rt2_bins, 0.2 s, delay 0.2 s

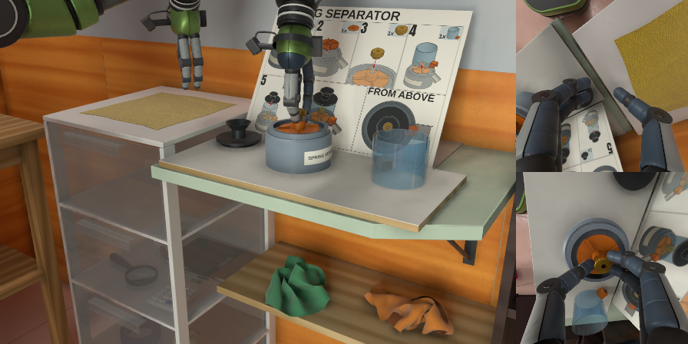R 659 18 111, 16 13 -98, 75 63 21, 17, tips 0 -18 144, 12 15 145, -12 16 145. L 573 273 137, 0 0 -100, 26 97 0, 32, tips 0 25 145, 12 -24 147, -12 -24 146. Camera 88 -741 354, 50 79 -35, 84 -54 -2

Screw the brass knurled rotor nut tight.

0 128 129 128 129 128 45 251 128 128 128 128 128 128 128 128 128 128 128 128 128 128 128 189 128 128 128 128 128 128 128 128 128
